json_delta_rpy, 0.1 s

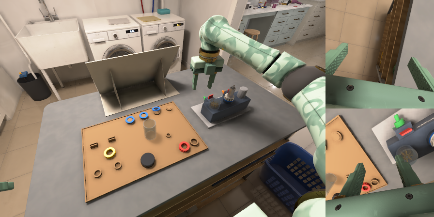R 547 -396 172, -2 0 -100, -30 -95 1, 56. L 476 363 80, 42 0 -91, 0 -100 0, 110. Base. Head -25 44. Camera 161 -35 526, 65 -30 -70, -42 -91 0

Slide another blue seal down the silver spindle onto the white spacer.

{"right": {"position": {"x": 8.3, "y": 23.0, "z": -11.5}, "rotation": {"roll": -0.2, "pitch": 0.2, "yaw": -1.3}}}
